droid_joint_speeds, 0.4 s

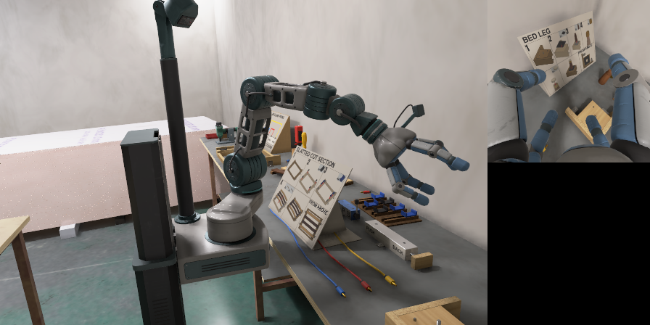R joints -57 118 13 92 -11 22 123, 484 -339 326, 53 -59 -62, -84 -26 -47, 101, tips 0 -62 157, 93 0 158, 0 58 158, -41 0 157. Torso joints 572. Base. Camera -86 -982 597, 20 95 -25, 97 -22 -7

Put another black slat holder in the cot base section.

[0.32, -0.18, 0.26, -0.38, -1.05, 0.22, -0.25, 0.37, 0.000, 0.000, 0.000, 0.000, 0.000, 0.000, 0.000, 0.000, 0.000, 0.000, 0.000, 0.000, 0.000, 0.000, 0.000, 0.000]
